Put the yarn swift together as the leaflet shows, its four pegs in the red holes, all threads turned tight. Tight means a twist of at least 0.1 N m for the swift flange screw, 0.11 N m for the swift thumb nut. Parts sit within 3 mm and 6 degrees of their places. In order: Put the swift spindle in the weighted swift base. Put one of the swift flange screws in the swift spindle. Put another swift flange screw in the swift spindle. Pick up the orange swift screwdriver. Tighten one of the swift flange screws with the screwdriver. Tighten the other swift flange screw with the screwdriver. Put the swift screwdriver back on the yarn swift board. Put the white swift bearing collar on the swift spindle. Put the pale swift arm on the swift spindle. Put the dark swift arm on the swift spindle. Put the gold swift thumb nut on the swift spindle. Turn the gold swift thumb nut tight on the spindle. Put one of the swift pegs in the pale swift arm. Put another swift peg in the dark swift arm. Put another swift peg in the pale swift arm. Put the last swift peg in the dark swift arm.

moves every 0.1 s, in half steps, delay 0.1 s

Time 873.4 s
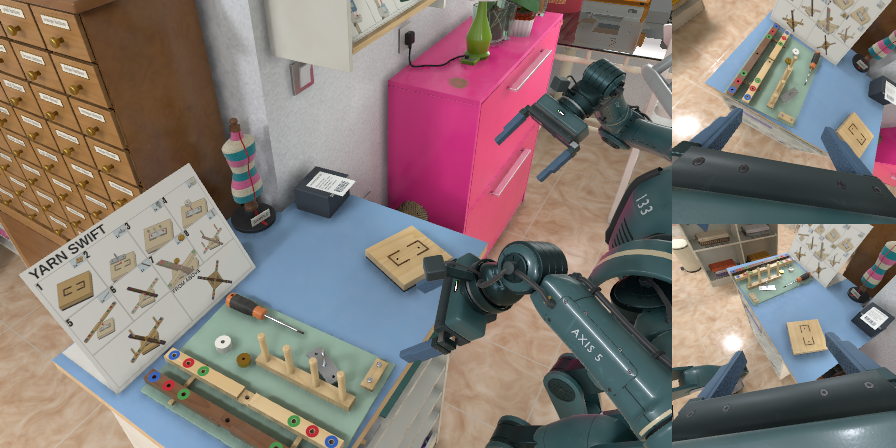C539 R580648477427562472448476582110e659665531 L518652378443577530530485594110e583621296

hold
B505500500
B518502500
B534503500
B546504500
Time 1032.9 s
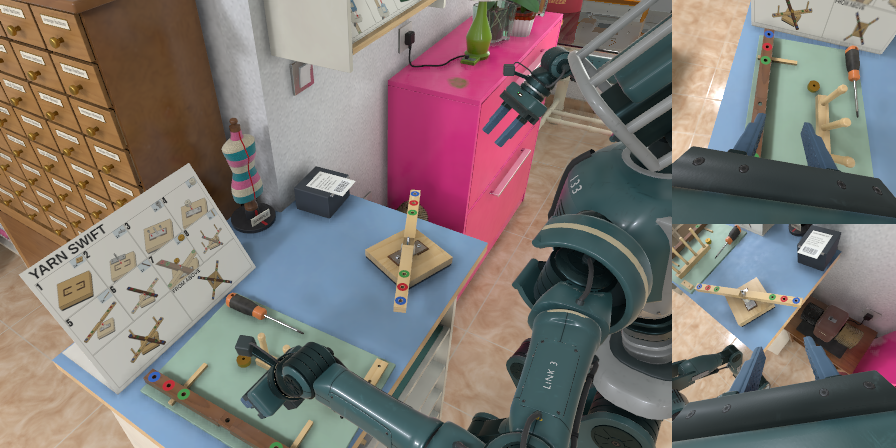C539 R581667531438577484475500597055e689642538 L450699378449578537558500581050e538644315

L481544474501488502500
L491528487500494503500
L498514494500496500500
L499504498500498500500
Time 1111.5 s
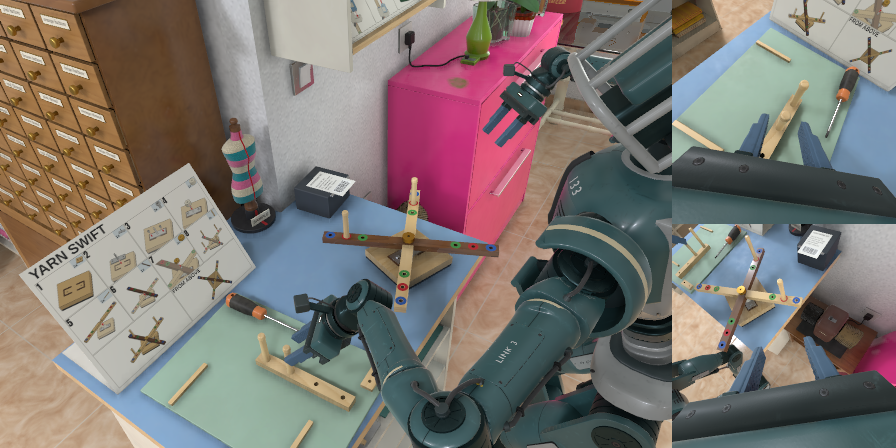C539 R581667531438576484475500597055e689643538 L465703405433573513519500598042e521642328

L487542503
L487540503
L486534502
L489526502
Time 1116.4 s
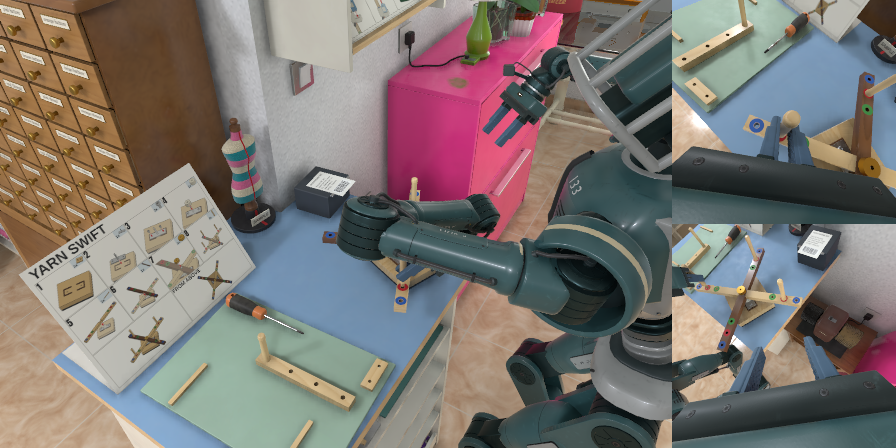C539 R581667531438577484475500597055e689643538 L519698447432573501501500600012e502628405

L500506500
L500506500
L500508500
L500510500
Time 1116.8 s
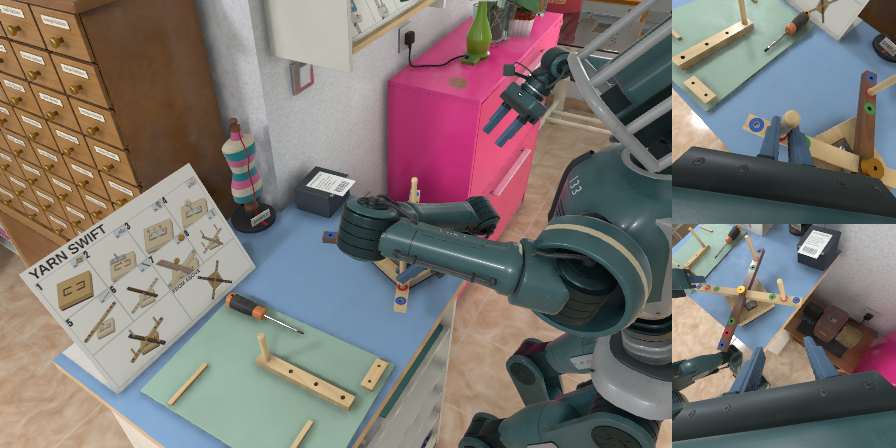C539 R581667531438577484475500597055e689643538 L519699447432573501501500600012e502629406

L500512500
L500510500
L500508500
L500508500
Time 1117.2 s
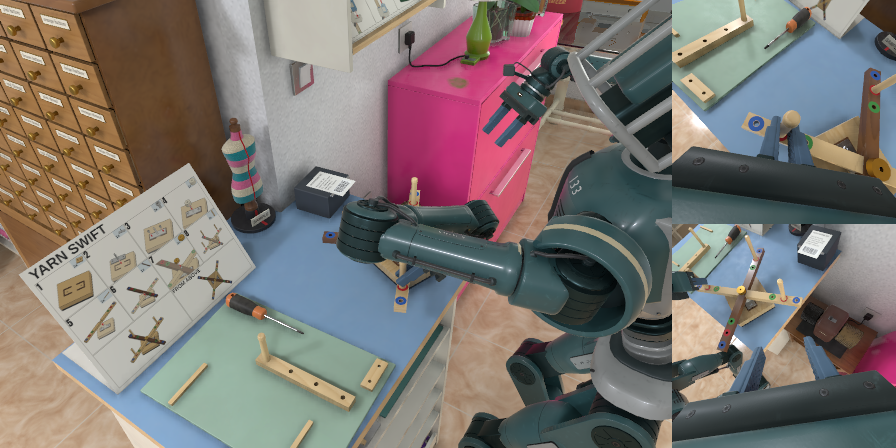C539 R581667531438577484475500597055e689643538 L519702447432573501501501600012e502631406

hold
hold
hold
L500500500498500501522
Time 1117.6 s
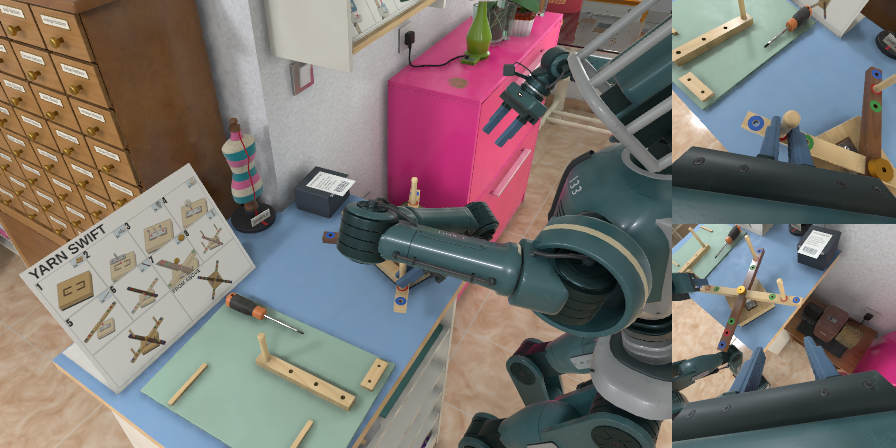C539 R581667531438577484475500597055e689643538 L519703447432573501501500600012e502631406

hold
L500500500500500500500
L500500500
hold
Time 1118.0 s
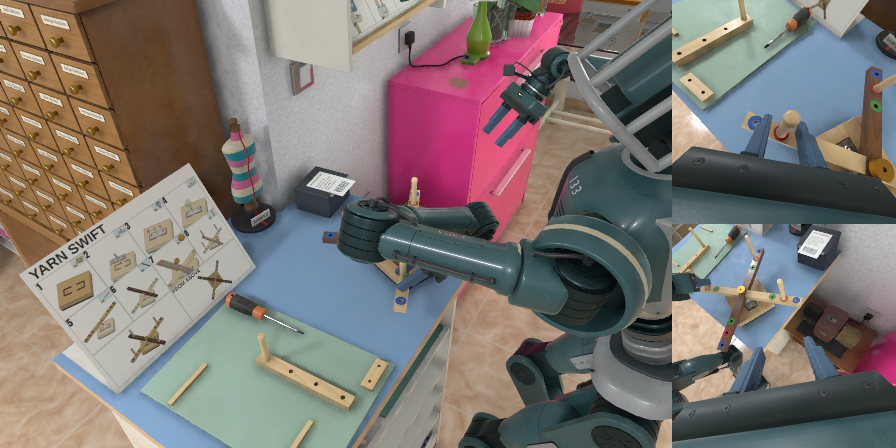C539 R581667531438577484475500597055e689643538 L519703447431573500502501600034e502631407

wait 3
L527464501e509474516
L551428501500502500508e527434535
L539428503e529416525
L510444505500504500500e521426497
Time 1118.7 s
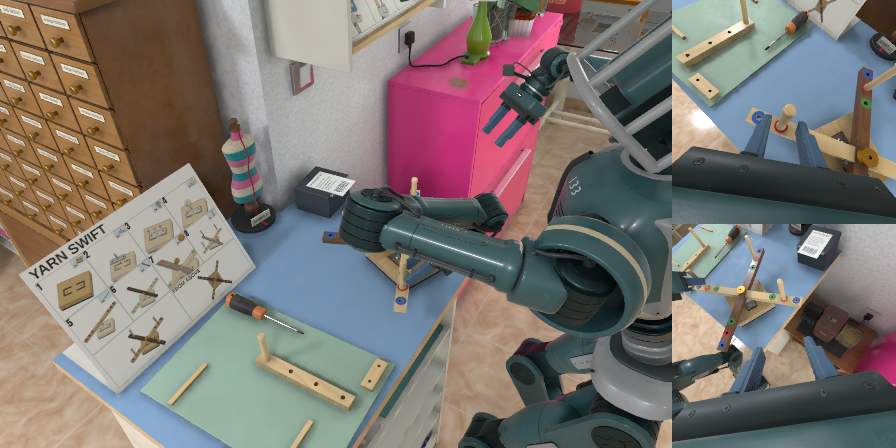C539 R581667531438577484475500597055e689643538 L525693447431572501503501600042e506621411

L485434507500506500500e508436464
L473414505500510500500e502442432
L457410500499512498500e496454406
L438420492499512498500e493468387
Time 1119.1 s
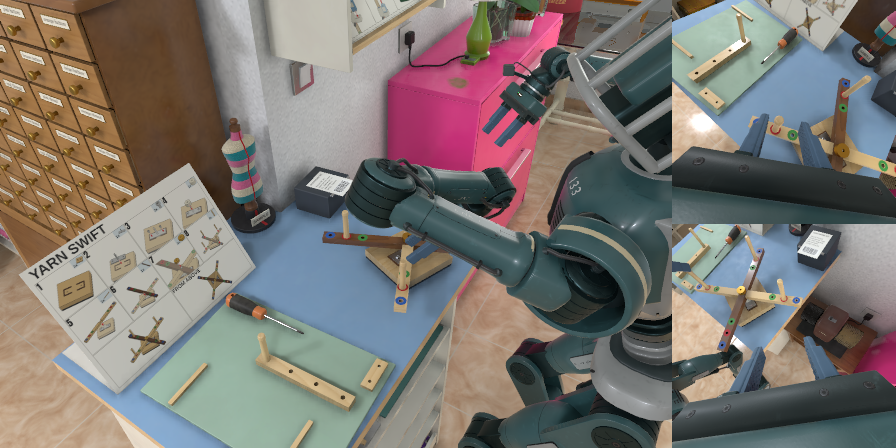C539 R581667531438576484475500597055e689643538 L523680448431572504507501600042e507611404

L418438481500512500500
L409458470500514500500
L403476464500514500500
L402490460500514500500
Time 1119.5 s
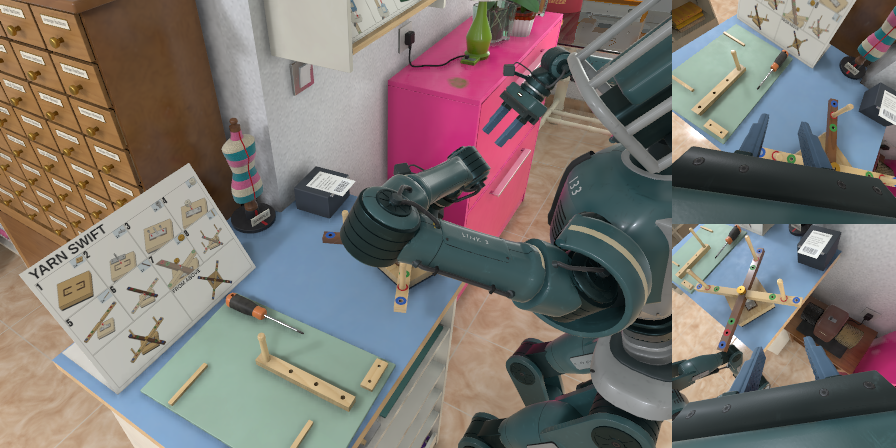C539 R581667531437576484475500597055e689643538 L505666444433573511518501598042e505611371

L406504454500514500500
L407514450500514500500
L410524448499514498500
L413530445499514498500
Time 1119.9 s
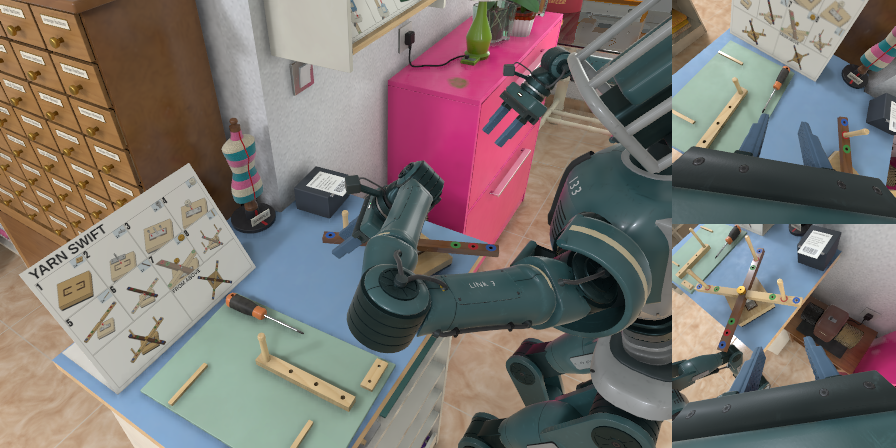C539 R581667531437576484475500597055e689643538 L485668435436574518528501596042e508624349

L418536444500514500500
L422542443500514500500
L429552442500516500500
L435560445500516500500
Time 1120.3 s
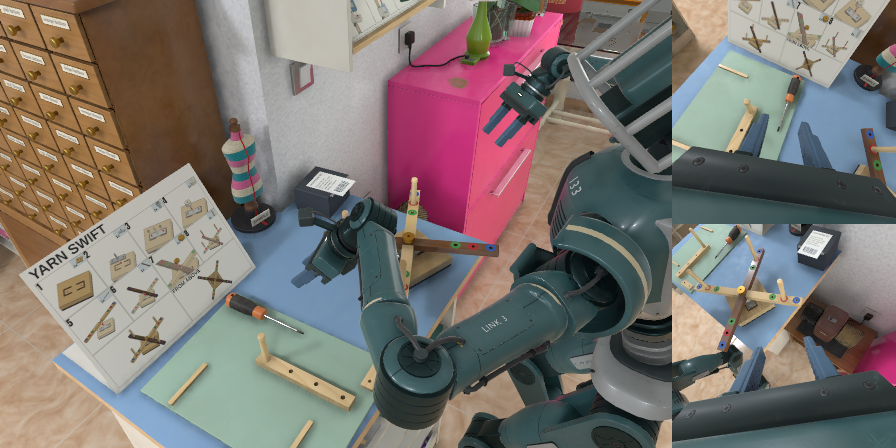C539 R581667531437576484475500597055e689643538 L469675425438575524536500593042e513633338

L441568450500514500500
L449574456500514500500
L462576464500512500500
L475570474500510500500
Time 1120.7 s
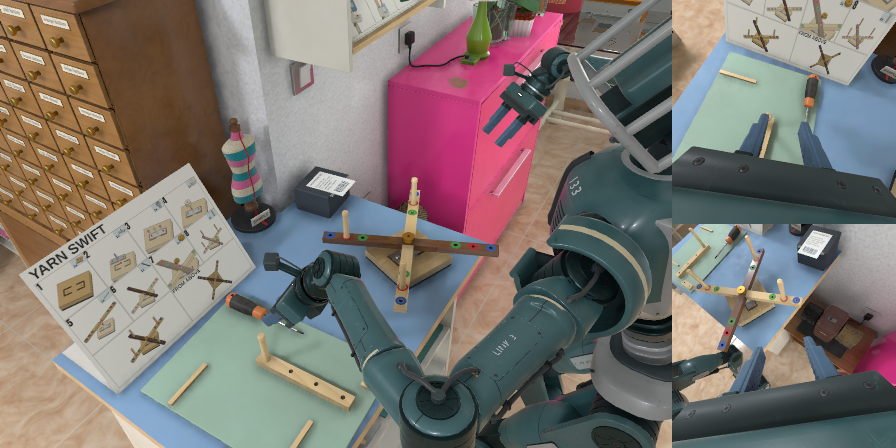C539 R581667531438576484475500597055e689643538 L455691414442576531548500588042e520640330

L487552485500506500500
L495532494500504500500
L499514498
hold
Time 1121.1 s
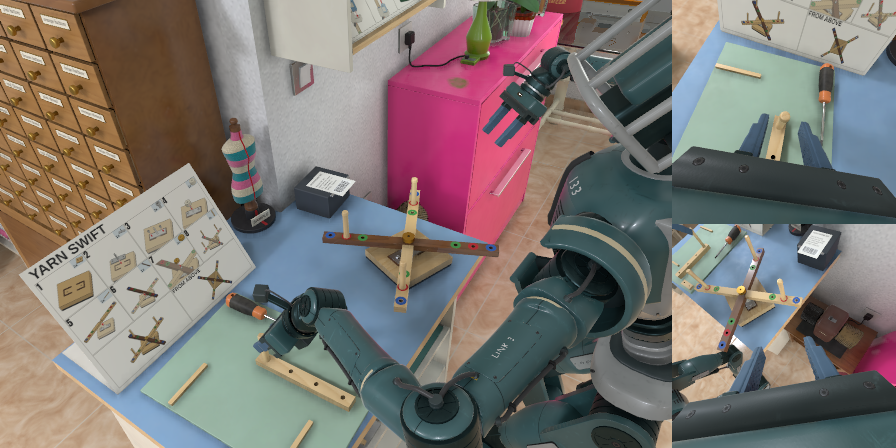C539 R581667531438577484475500597055e689643538 L452701411444576534552500586042e520641329

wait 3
L500500500
hold
hold
L497512503
L494524505499500498500
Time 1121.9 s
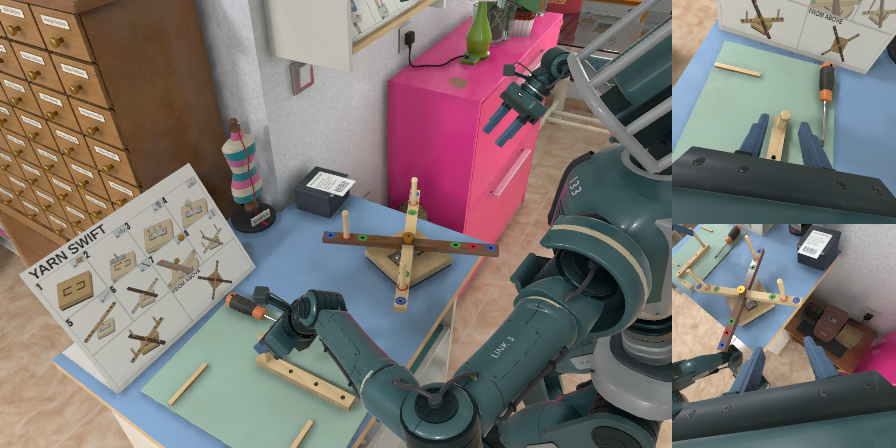C539 R581667531438576484475500597055e689643538 L452702411444576534552500586042e519641330

L490534506
L488538508
L488540508
L490536506
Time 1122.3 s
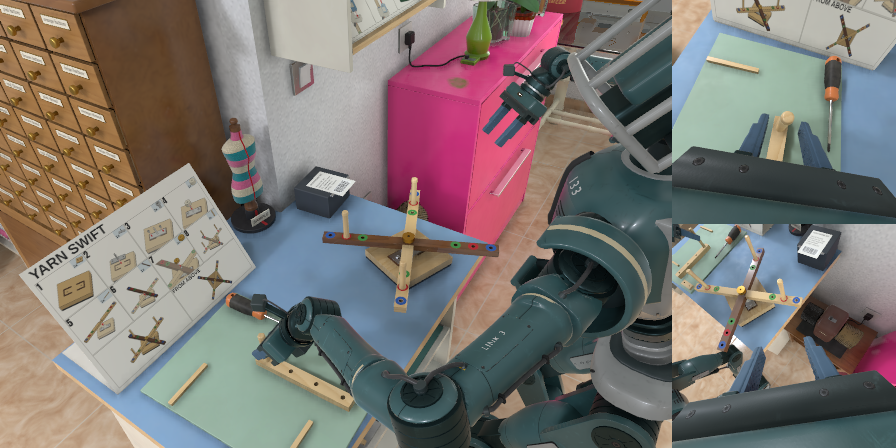C539 R581667531438577484475500597055e689643538 L450710413445576533552500586042e516641334

L491528505
L494518502
L497510503
hold
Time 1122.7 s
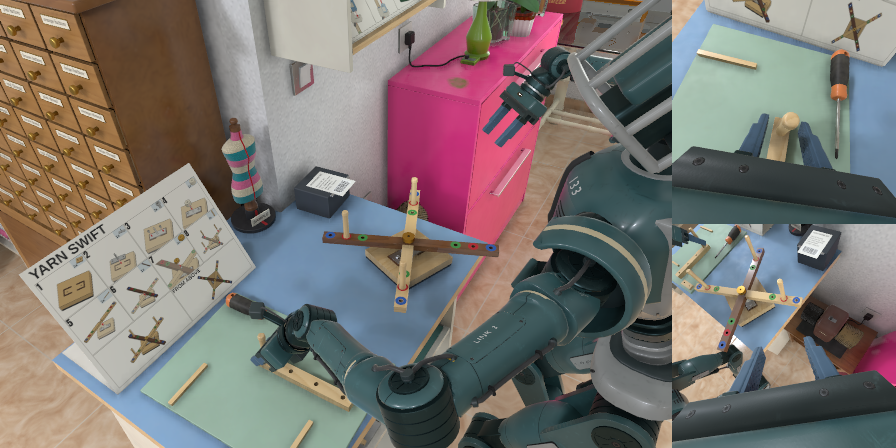C539 R581667531438577484475500597055e689643538 L448714413445576533552500586042e514641336

hold
L502498499502500499460
L502498499502500499460
L500500500500500500464
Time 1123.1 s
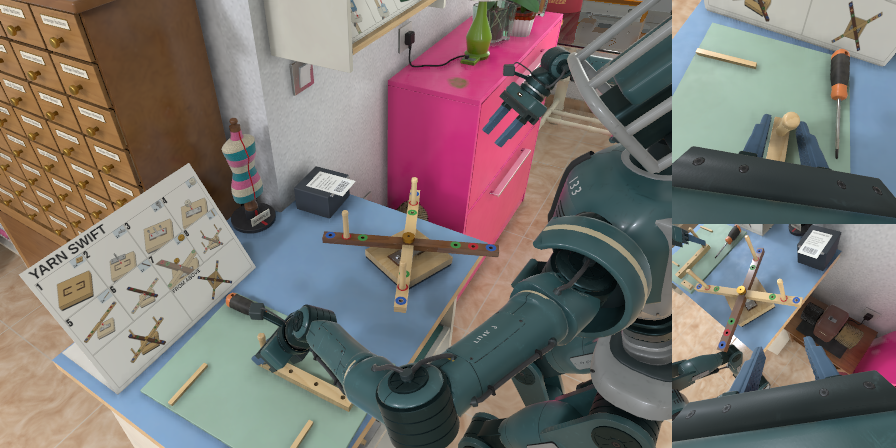C539 R581667531438577484475500597055e689643538 L449714413445576534551499586027e514641336

hold
hold
hold
hold
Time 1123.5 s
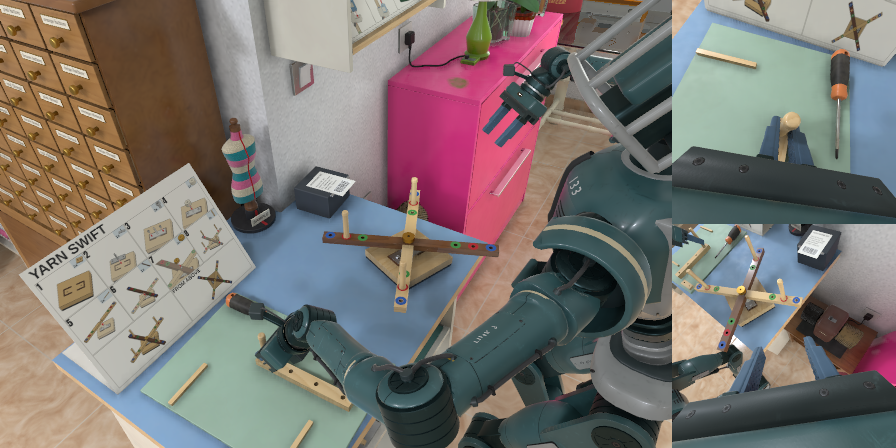C539 R581667531438577484475500597055e689643538 L448714414445576534552499586012e514641336

hold
L500478500
L501458502
L511454509500504500500
L523462520500510500500
